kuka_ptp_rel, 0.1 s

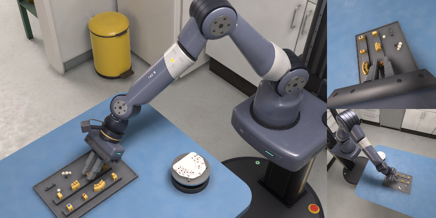R joints 21 50 81 -126 -19 -70, 669 -168 37, 65 3 -76, 3 -100 -1, 15. Torso joints 513. Base. Camera 985 540 1061, -45 -54 -72, -77 64 0

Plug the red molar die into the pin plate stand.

PTP_REL {A1 -0.10, A2 0.01, A3 -0.01, A4 0.03, A5 0.07, A6 0.03}
GRIP(9.6)
